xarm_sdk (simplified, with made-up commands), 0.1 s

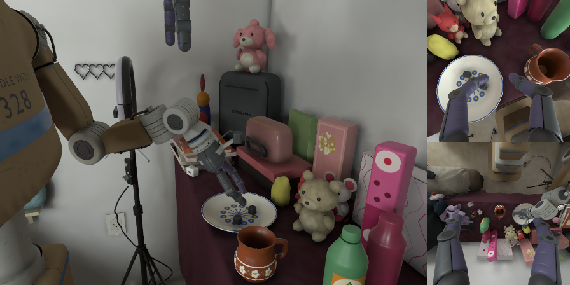R 336 -85 482, 0 0 -100, 0 100 0, 126, tips 0 -74 146, 0 74 147. L 499 61 121, 55 -21 -81, -35 -94 1, 37, tips 0 27 146, 0 -26 146. Camera 267 -577 496, 23 91 -34, 97 -25 0
right.set_servo_cartesian([336.1, -85.4, 482.2, -180.0, -0.1, 180.0])
right.set_gripper_position(850)
right.move_thumb(0.0, -74.4, 146.1)
right.move_index(0.0, 73.6, 146.7)
left.set_servo_cartesian([498.8, 61.0, 120.8, 179.4, -36.0, -20.0])
left.set_gripper_position(248)
left.move_thumb(0.0, 27.1, 146.4)
left.move_index(0.0, -26.2, 146.1)

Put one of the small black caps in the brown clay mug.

right.set_servo_cartesian([336.2, -85.4, 482.2, -180.0, 0.0, 180.0])
left.set_servo_cartesian([503.6, 98.9, 92.4, 179.8, -34.5, -18.5])
left.set_gripper_position(251)
left.move_thumb(0.0, 27.1, 146.5)
left.move_index(0.0, -26.8, 146.2)
